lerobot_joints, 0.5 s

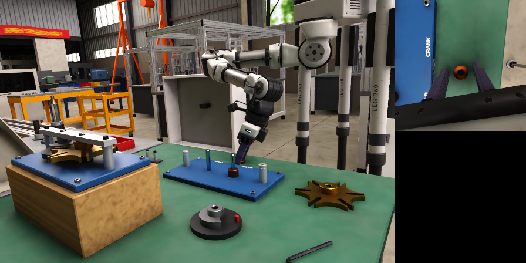R joints 52 90 -109 139 61 -95 -39, 584 15 816, 24 -31 -92, -79 -61 0, 46. Torso joints 637. Base. Camera 1079 691 1091, -45 -87 -22, -88 47 -7
{"j1.pos": 52.5, "j2.pos": 90.2, "j3.pos": -108.9, "j4.pos": 139.2, "j5.pos": 61.0, "j6.pos": -95.4, "j7.pos": -38.5, "grip.pos": 42, "t1.pos": 637.4, "forward.pos": 0.0, "left.pos": 0.0, "turn_left.pos": 0.0}

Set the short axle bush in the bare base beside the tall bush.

{"j1.pos": 52.4, "j2.pos": 90.1, "j3.pos": -108.9, "j4.pos": 139.2, "j5.pos": 61.0, "j6.pos": -95.6, "j7.pos": -38.3, "grip.pos": 7, "t1.pos": 637.4, "forward.pos": -0.2, "left.pos": 0.0, "turn_left.pos": 0.0}
